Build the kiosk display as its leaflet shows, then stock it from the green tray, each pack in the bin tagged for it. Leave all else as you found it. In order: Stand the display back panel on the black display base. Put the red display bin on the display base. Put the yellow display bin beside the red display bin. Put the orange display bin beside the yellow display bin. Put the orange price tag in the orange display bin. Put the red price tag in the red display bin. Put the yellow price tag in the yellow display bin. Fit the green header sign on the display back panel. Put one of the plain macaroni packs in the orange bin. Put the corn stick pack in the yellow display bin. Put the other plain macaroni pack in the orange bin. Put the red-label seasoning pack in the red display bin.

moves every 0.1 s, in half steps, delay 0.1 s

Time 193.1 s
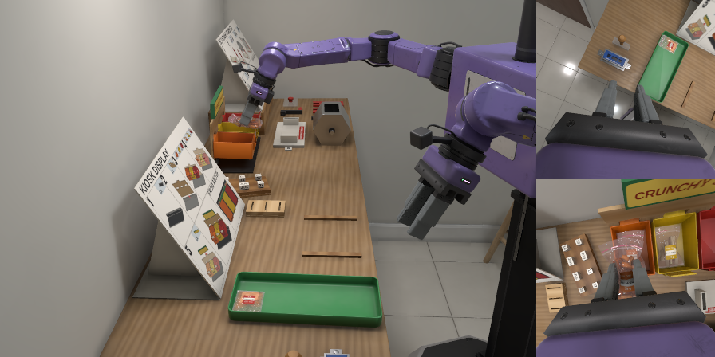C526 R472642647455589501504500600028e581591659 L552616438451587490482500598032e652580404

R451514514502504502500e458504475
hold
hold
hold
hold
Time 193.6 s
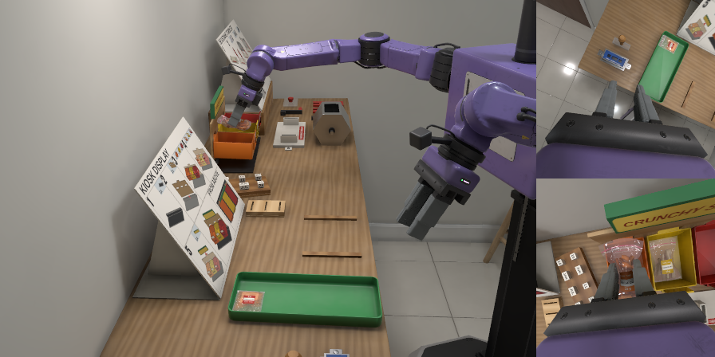C526 R465645651454589503507500600028e574591655 L552617438451587490482500598032e652580404

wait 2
R500500500
R500506500
R498518502
R498536502500500498500
R496556501
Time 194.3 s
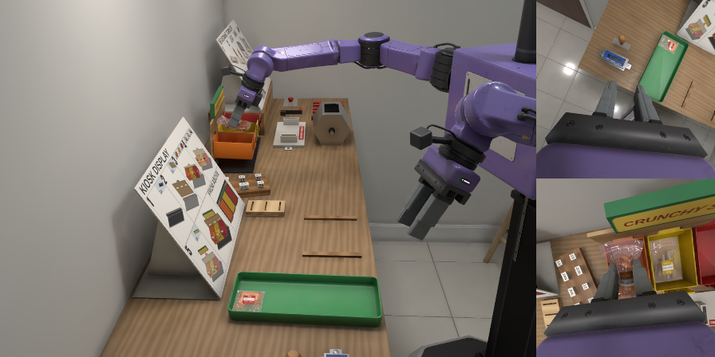C526 R465646651454589503507500600028e573591655 L552616438451587490482500598032e652580404

R496568501
R496576499
R498570500
R498558500
R498540500
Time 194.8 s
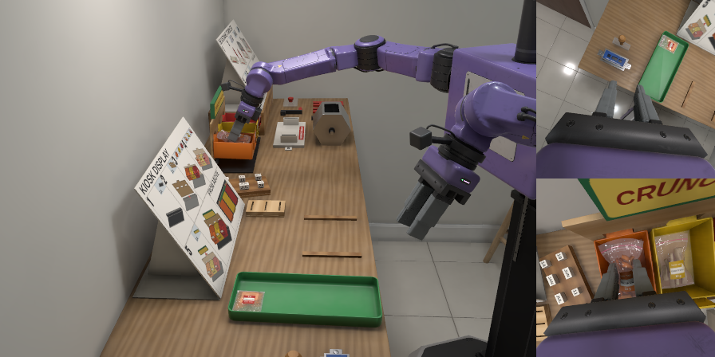C526 R464658651455589503507500600028e571593653 L552617438451587490482500598032e652580404

hold
hold
hold
hold
hold
R500502500500500500516
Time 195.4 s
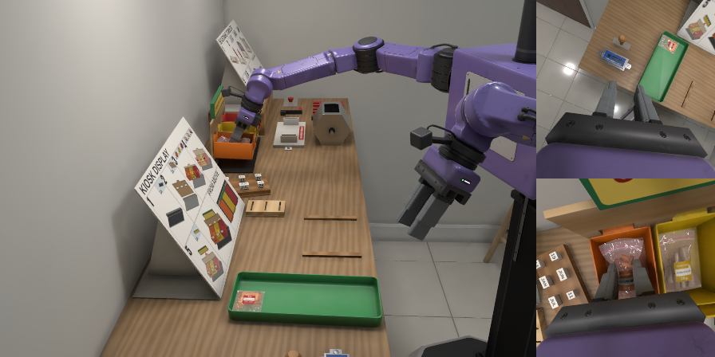C526 R464662651455589503507500600028e570594652 L552617438451587490482500598032e652580404

hold
hold
hold
R500498500
R502482500
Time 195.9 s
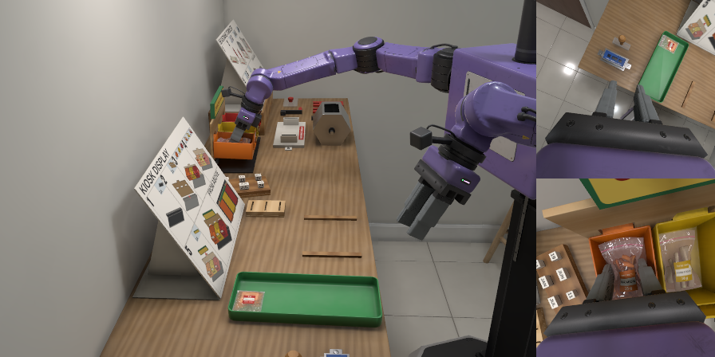C526 R464662651455589503507500600043e570594652 L552617438451587490482500598032e652580404

R504460501
R512438500
R520422499
R525422498
R525432498
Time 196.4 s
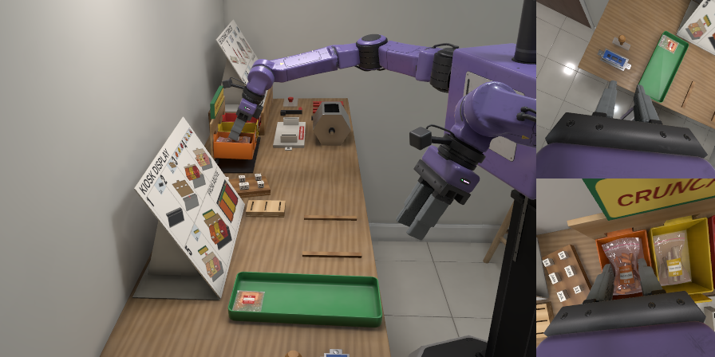C526 R465654651455589503507500600044e573593654 L552617438451587490482500598032e652580404

R516454499
hold
R504490501
hold
hold
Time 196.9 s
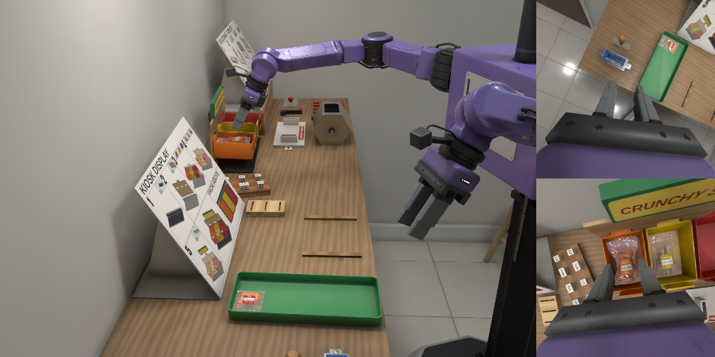C526 R468646651455589503507500600044e576591657 L552617438451587490482500598032e652580404

hold
R509488483500496500500
R520474467500494500500
R534454443500490502500
R547438425500488502500
R555428412500486502500
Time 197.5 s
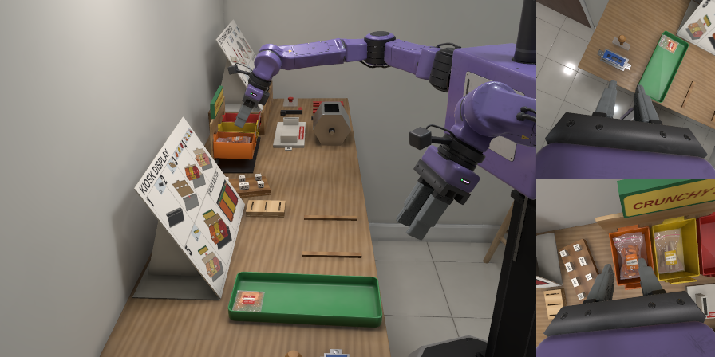C526 R471642646454589502503500600044e578591658 L552617438451587490482500598032e652580404

R558424406500484500500
R558422404500484500500
R558422404498484500500
R558422404498484502500
R558424406498484502500
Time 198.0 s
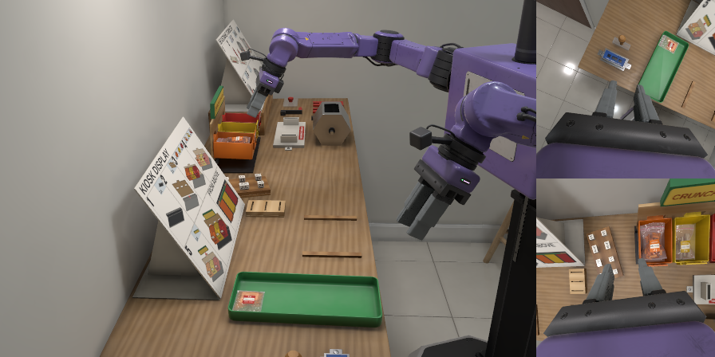C526 R482628628453588497494500600044e584591661 L552617438451587490482500598032e652580404

R552432417500486500500
R542444432500488500500
R528464454
hold
hold
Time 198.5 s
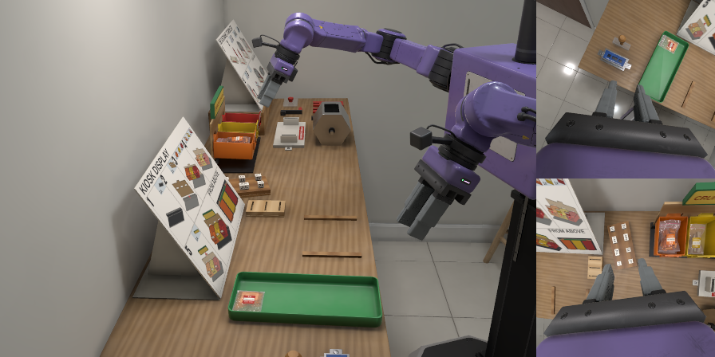C526 R490617615453588493486500599044e585590661 L552617438451587490482500598032e652580404

hold
hold
B501500500
B509500500
B523500500
B539500500
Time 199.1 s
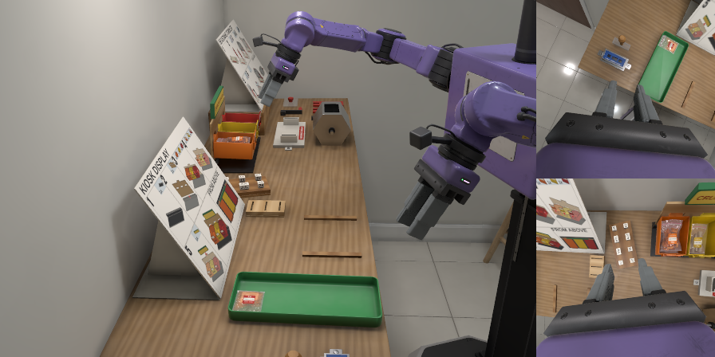C526 R490616614453588493485500599044e584590661 L552616438451586490482500598032e651580404

B552500500
B559500500
B560500500
B554500500
B542500500
